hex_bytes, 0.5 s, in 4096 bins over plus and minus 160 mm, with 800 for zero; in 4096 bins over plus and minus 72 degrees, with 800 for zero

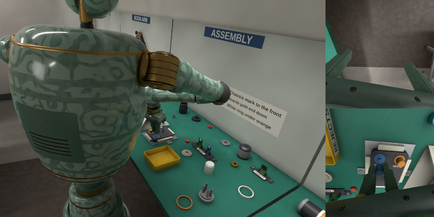R 7 556 887, 14 98 16, -76 0 65, 17. L -525 443 1103, -1 100 0, -98 -1 -17, 110. Base. Camera 623, 3 44 90, 100 -8 0

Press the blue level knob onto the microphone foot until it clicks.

8138108187FA8007E8EE5800800800800800800000800800800
